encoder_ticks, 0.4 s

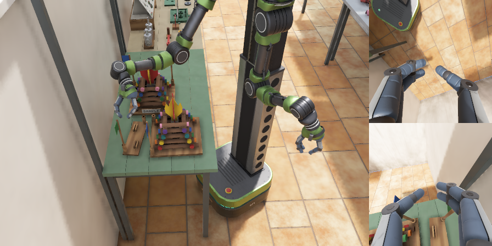R joints 1 28 72 65 -99 27, 705 -47 1147, 56 63 -54, 76 -64 5, 24, tips 0 -21 145, 12 20 146, -12 20 146. L joints 80 -12 129 -23 -84 -147, 98 560 1085, 0 0 -100, -46 89 0, 20, tips 0 19 145, 12 -17 146, -12 -18 147. Torso joints 818. Base. Camera 1014 1087 2203, -35 -62 -71, -85 52 -4
2059,2369,2866,2783,925,2360,24,0,-21,145,12,20,146,-12,20,146,2957,1914,3513,1788,1095,375,20,0,19,145,12,-17,146,-12,-18,147,818,0,0,2048

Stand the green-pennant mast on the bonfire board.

2091,2450,2690,2767,958,2273,24,0,-21,145,12,20,146,-12,20,146,2957,1915,3512,1788,1096,375,20,0,19,145,12,-18,146,-12,-18,147,818,0,0,2048
